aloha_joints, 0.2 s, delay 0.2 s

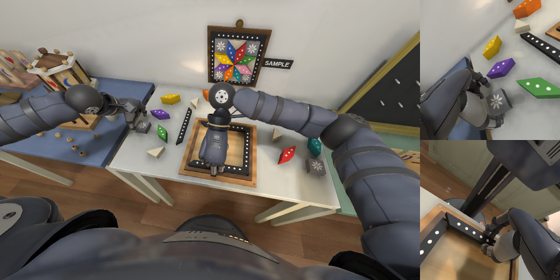R joints 74 13 -81 100 114 -98 -87, 324 13 44, -3 -1 -100, -100 6 3, 14, tips 15 29 124, 24 58 126, 6 59 125, -10 42 56, -22 42 51. L joints 58 84 -66 125 57 -58 47, 469 342 48, 0 0 -100, -100 5 0, 45, tips 15 -6 124, 15 -88 126, 6 -44 74, -10 -40 66, -21 -39 60. Torso joints 591. Base. Camera 121 10 491, 56 8 -83, 14 -99 0
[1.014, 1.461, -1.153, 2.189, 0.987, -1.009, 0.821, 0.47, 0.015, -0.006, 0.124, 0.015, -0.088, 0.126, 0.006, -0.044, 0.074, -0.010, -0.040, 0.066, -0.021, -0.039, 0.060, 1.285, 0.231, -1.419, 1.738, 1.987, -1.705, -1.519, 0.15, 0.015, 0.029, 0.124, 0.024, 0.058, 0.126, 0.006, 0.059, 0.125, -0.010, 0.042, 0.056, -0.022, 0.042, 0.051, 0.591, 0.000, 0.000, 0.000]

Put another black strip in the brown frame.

[1.014, 1.460, -1.153, 2.189, 0.987, -1.009, 0.821, 0.47, 0.015, -0.006, 0.124, 0.015, -0.087, 0.125, 0.006, -0.044, 0.074, -0.010, -0.041, 0.065, -0.021, -0.039, 0.060, 1.271, 0.234, -1.426, 1.726, 1.974, -1.702, -1.538, 0.00, 0.016, 0.042, 0.121, 0.022, 0.051, 0.123, 0.006, 0.054, 0.123, -0.010, 0.043, 0.056, -0.022, 0.042, 0.051, 0.591, 0.000, 0.000, 0.000]
